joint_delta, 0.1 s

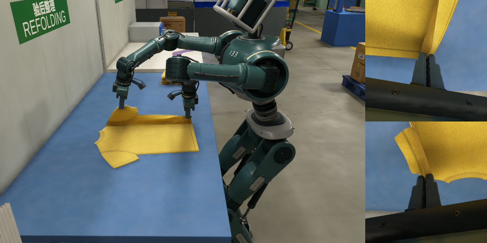R joints 100 11 -111 64 -89 80 -124, 596 -94 920, 18 -19 -96, 6 98 -19, 3. L joints 98 3 -113 114 -98 52 -68, 286 -96 852, 0 -27 -96, -1 -96 27, 3. Torso joints 361. Base. Camera 451 1260 1477, -9 -90 -43, -99 11 -1

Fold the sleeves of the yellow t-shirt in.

R492439488473475500546499 L490545489535451464511497 B500500500
